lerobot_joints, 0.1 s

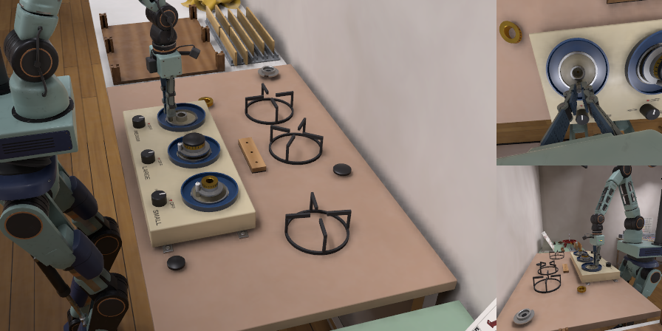R joints -14 20 2 134 -2 26 7, 357 95 101, 0 0 -100, 19 -98 0, 11. Torso joints 398. Base. Camera 181 -1383 966, 22 78 -59, 96 -26 0
{"j1.pos": -14.2, "j2.pos": 20.0, "j3.pos": 2.3, "j4.pos": 133.7, "j5.pos": -1.9, "j6.pos": 26.4, "j7.pos": 7.4, "grip.pos": 8, "t1.pos": 397.8, "forward.pos": 0.0, "left.pos": 0.0, "turn_left.pos": 0.0}

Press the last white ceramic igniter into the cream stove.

{"j1.pos": -14.3, "j2.pos": 20.0, "j3.pos": 2.3, "j4.pos": 133.6, "j5.pos": -1.9, "j6.pos": 26.5, "j7.pos": 7.4, "grip.pos": 17, "t1.pos": 398.1, "forward.pos": 0.0, "left.pos": -0.2, "turn_left.pos": 0.0}
